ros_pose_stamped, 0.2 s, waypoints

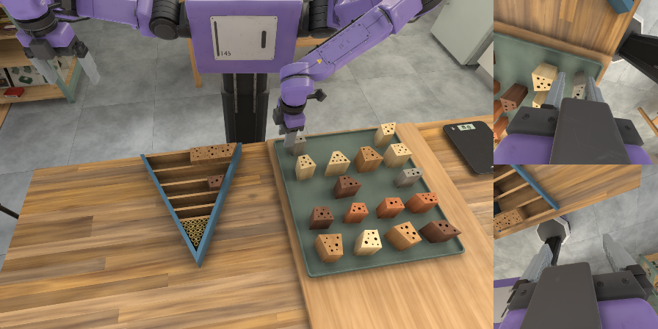R 388 -413 352, 0 0 -100, 0 -100 0, 94. L 404 127 143, 0 -1 -100, -97 -24 0, 39. Base. Camera 940 9 787, -56 0 -83, 0 100 0
right_pose: {position: {x: 0.3880, y: -0.4130, z: 0.3523}, orientation: {x: -1.000, y: -0.001, z: -0.001, w: 0.001}}
right_gripper: {position: 0.0940}
left_pose: {position: {x: 0.4037, y: 0.1267, z: 0.1428}, orientation: {x: 0.787, y: -0.617, z: 0.004, w: 0.002}}
left_gripper: {position: 0.0390}
base: {forward: 0.0000, left: 0.0000, turn_left: 0.000}

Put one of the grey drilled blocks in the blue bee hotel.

right_pose: {position: {x: 0.3878, y: -0.4131, z: 0.3522}, orientation: {x: -1.000, y: -0.001, z: -0.001, w: 0.000}}
left_pose: {position: {x: 0.3789, y: 0.1701, z: 0.1337}, orientation: {x: 0.791, y: -0.612, z: 0.000, w: 0.001}}
